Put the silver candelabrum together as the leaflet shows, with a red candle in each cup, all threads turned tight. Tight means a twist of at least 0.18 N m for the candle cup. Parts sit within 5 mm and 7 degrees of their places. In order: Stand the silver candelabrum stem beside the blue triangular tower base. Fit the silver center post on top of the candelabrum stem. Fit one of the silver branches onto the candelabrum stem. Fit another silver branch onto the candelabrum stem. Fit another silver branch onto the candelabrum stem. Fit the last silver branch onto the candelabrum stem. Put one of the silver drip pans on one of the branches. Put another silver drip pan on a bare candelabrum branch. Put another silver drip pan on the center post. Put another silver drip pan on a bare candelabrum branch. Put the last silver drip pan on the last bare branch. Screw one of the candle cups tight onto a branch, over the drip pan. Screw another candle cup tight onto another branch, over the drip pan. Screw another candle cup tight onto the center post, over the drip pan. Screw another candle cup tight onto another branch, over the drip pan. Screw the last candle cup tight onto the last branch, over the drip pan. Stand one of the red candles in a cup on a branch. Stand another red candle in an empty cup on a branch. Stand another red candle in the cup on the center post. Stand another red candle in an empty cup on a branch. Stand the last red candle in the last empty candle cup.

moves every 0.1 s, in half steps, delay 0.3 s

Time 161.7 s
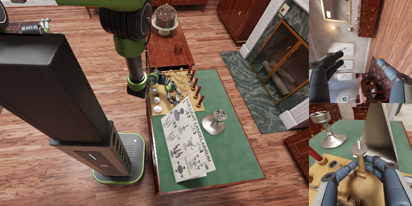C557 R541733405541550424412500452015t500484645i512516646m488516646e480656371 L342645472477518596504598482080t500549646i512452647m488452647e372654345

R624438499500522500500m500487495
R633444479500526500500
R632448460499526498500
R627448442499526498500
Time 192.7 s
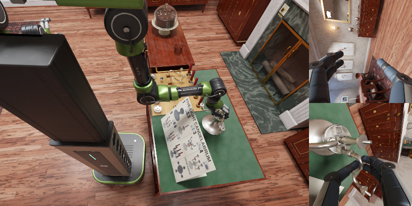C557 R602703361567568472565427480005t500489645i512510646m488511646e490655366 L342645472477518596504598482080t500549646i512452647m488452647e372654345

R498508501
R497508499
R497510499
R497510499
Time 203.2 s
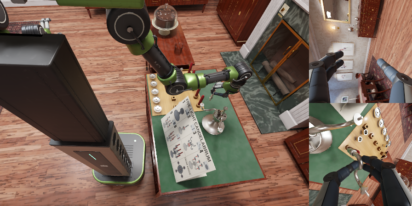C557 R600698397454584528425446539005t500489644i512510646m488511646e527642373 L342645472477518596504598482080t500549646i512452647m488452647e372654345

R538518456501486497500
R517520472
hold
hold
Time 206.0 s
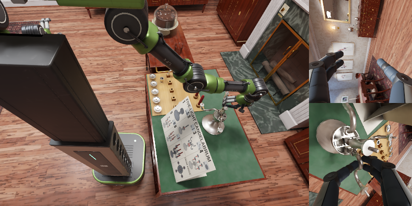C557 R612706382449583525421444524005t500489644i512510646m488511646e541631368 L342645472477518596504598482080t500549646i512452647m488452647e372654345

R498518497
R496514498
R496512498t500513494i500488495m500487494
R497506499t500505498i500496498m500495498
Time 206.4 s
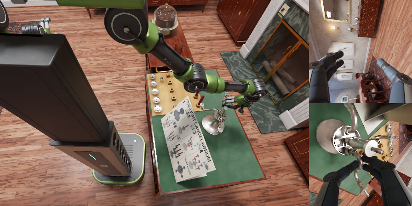C557 R612708382449583525421444524005t500489644i512510646m488511646e542630368 L342645472477518596504598482080t500549646i512452647m488452647e372654345

Rt500499500i500501500m500501500
Rt500498500i500502500m500502500
Rt500497500i500503500m500503500
Rt500496500i500504500m500504500
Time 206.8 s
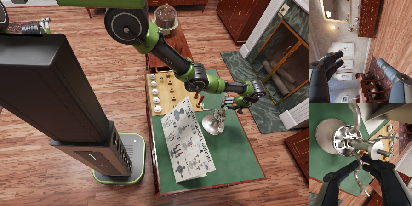C557 R612711382449583525421444524007t500488644i512511646m488511647e543630368 L342645472477518596504598482080t500549646i512452647m488452647e372654345

Rt500492500i500508500m500508500
Rt500494501
hold
hold
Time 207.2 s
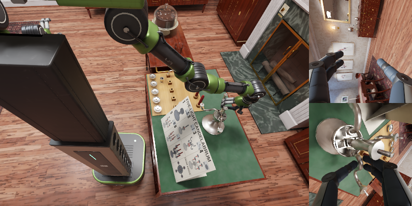C557 R612711382449583525421444524015t500484645i512515646m488515647e543630368 L342645472477518596504598482080t500549646i512452647m488452647e372654345

Rt500499500
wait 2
R509480492
R520460487i500501500
R530438487500502500500
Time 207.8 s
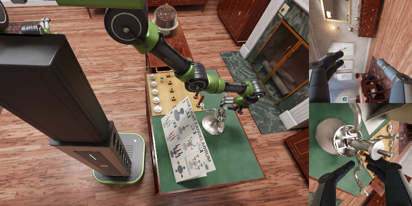C557 R612711382449583525421444524026t500478645i512521646m488521647e543630368 L342645472477518596504598482080t500549646i512452647m488452647e372654345

R527428497501506502500
R498442530501516504500
R466462568501524509500
R437484597502530511500
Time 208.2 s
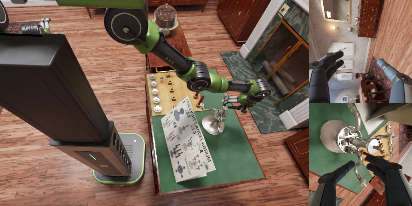C557 R616703381450583525421444525027t500478645i512521646m488521647e546627368 L342645472477518596504598482080t500549646i512452647m488452647e372654345

R425496610502532511500
R421502613502532511500
R420506611505532511500
R420508611505532511500
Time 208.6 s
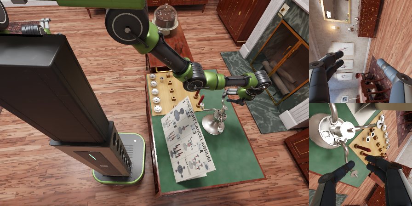C557 R609698395451580534428440536027t500478645i512522646m488521647e538634372 L342645472477518596504598482080t500549646i512452647m488452647e372654345

R419508609507532510500
R419510609507530510500
R416510609507530510500
R415514607507532510500
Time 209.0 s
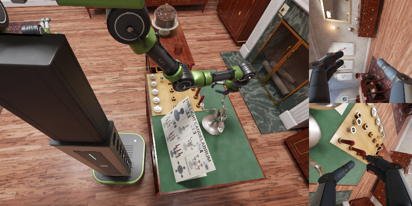C557 R596700414453577544439436547027t500478645i512522646m488521647e527641377 L342645472477518596504598482080t500549646i512452647m488452647e372654345

R414516605508532509500
R413520604508532509500
R412524602508532509500
R408530597508534509500
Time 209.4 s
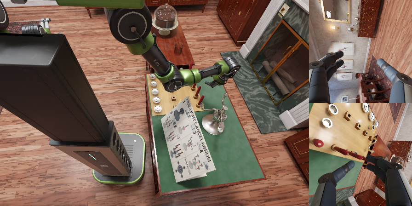C557 R582702432459573555452432555027t500478645i512522646m488521647e516646380 L342645472477518596504598482080t500549646i512452647m488452647e372654345

R405536592510534508500
R403544586512534507500
R402552580512534507500
R401562568512532507500
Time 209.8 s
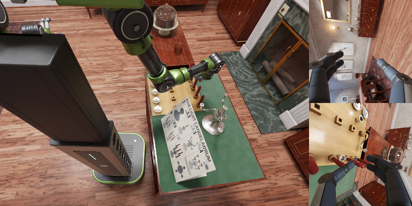C557 R568707449467568565466427560027t500478645i512522646m488521647e505651381 L342645472477518596504598482080t500549646i512452647m488452647e372654345

R399572558511532505500
R403578550511530505500
R410578545509528503500
R425570543508522502500
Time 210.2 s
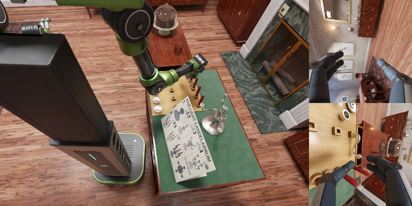C557 R552717462477563574480423560027t500478645i512522646m488521647e494654379 L342645472477518596504598482080t500549646i512452647m488452647e372654345

R438562541507518503500
R461548538
R477536534
R489520524
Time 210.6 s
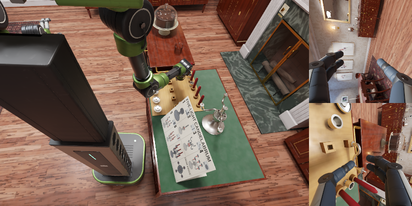C557 R539729470487560579490420559027t500478645i512522646m488521647e488655377 L342646472477518596504598482080t500549646i512452647m488452647e372654345

hold
hold
hold
hold
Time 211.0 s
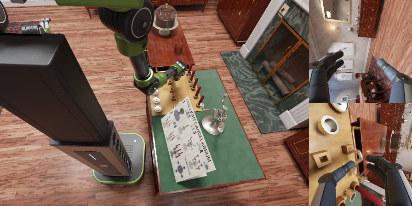C557 R536734475489559580492419558027t500478645i512522646m488521647e489654379 L342646472477518596504598482080t500549646i512452647m488452647e372654345

R498506508
R495514518502502499500
R495518525
R495518525
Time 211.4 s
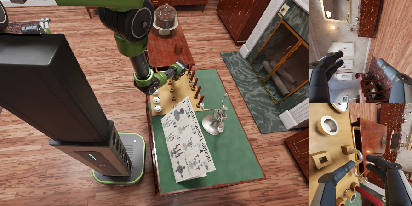C557 R536734475489559580492419558027t500478645i512522646m488521647e490654380 L342645472477518596504598482080t500549646i512452647m488452647e372654345

R496516522500500500500
R496512519t500504500i500496500m500495500
R497508514t500505500
R498506508i500496500m500494500
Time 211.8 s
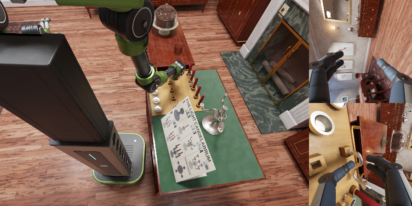C557 R535738480489558580492419558027t500478645i512522646m488521647e492653383 L342646472477518596504598482080t500549646i512452647m488452647e372654345

Rt500505500i500495500m500494500
Rt500505500m500494500
Rt500505500i500495500m500494500
Rt500505500i500495500m500494499
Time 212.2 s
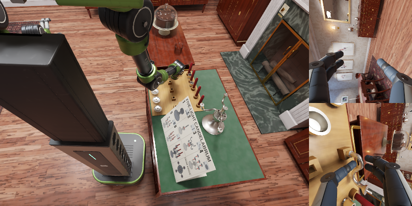C557 R535739482489558580492419558016t500483645i512517646m488515647e493653386 L342645472477518596504598482080t500549646i512452647m488452647e372654345

Rt500501500i500495500m500499499
Rt500499500i500495500
Rt500505498i500497499m500494498
Rt500514494i500492496m500488496
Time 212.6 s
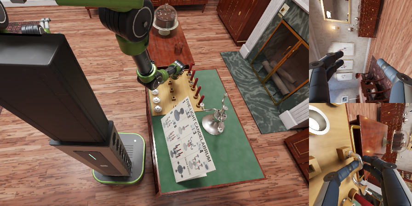C557 R535739482489558580492419558008t500487646i512512647m488512647e493652386 L342645472477518596504598482080t500549646i512452647m488452647e372654345

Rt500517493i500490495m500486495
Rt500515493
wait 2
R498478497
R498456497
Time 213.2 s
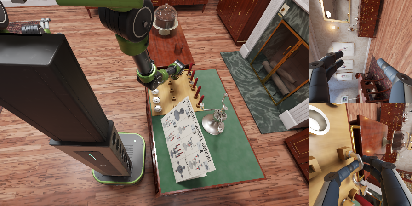C557 R535739482489559580492419558006t500489645i512511646m488511647e493652386 L342645472477518596504598482080t500549646i512452647m488452647e372654345

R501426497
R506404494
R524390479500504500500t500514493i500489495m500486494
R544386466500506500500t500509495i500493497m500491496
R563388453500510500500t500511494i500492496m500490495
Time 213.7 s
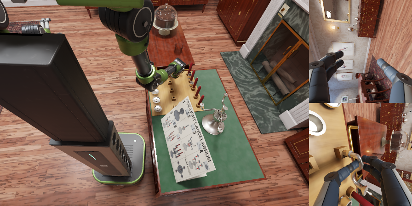C557 R535732482489559580492419558000t500496642i512506644m488505645e490654382 L342645472477518596504598482080t500549646i512452647m488452647e372654345

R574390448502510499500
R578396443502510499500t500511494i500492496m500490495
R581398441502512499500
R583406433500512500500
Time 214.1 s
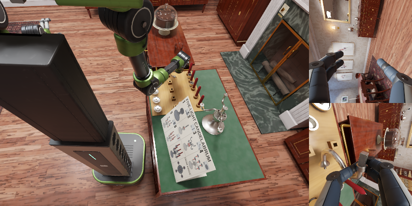C557 R543714476493559580494419559000t500498641i512504643m488503644e489655378 L342645472477518596504598482080t500549646i512452647m488452647e372654345

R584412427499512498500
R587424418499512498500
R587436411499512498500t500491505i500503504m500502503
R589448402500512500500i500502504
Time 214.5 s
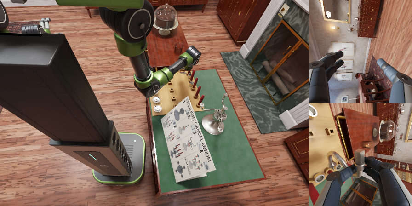C557 R557697467498559581498419559000t500498641i512504643m488503644e491654376 L342645472477518596504598482080t500549646i512452647m488452647e372654345

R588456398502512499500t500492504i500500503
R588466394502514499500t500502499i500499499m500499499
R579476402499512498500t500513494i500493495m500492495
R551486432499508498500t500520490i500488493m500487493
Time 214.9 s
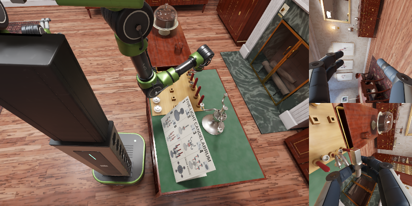C557 R571687452504559581501419559000t500490645i512506647m488504647e496654375 L342645472477518596504598482080t500549646i512452647m488452647e372654345

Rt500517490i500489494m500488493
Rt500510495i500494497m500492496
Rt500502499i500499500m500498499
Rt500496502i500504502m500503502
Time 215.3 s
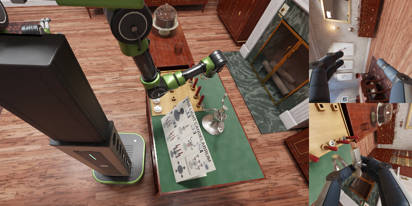C557 R584684438509558581504419558000t500496643i512502644m488501644e500653373 L342645472477518596504598482080t500549646i512452647m488452647e372654345

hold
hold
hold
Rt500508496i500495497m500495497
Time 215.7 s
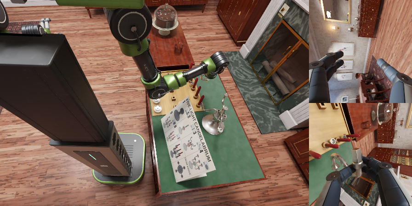C557 R584684438509559580504419559000t500493644i512504645m488503645e500653373 L342645472477518596504598482080t500549646i512452647m488452647e372654345

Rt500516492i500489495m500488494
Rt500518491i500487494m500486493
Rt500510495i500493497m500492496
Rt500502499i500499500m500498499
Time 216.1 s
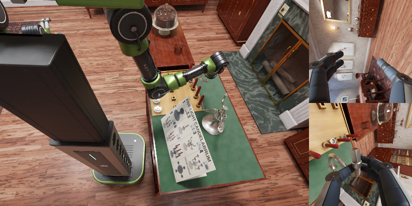C557 R584684437509559580504419559000t500494643i512503645m488502645e500653373 L342645472477518596504598482080t500549646i512452647m488452647e372654345

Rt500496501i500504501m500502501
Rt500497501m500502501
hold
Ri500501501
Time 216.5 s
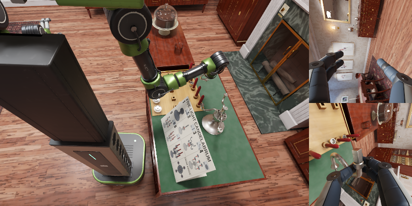C557 R584684438509559580504419559000t500495643i512503645m488502645e500653373 L342645472477518596504598482080t500549646i512452647m488452647e372654345

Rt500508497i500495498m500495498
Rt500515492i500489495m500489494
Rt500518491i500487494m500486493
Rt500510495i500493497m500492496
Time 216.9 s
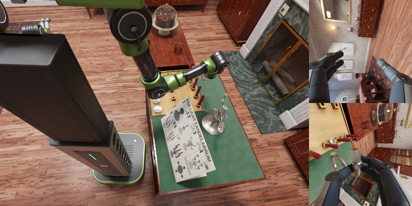C557 R584684437509559580504419559000t500492644i512506646m488503646e500653373 L342645472477518596504598482080t500549646i512452647m488452647e372654345

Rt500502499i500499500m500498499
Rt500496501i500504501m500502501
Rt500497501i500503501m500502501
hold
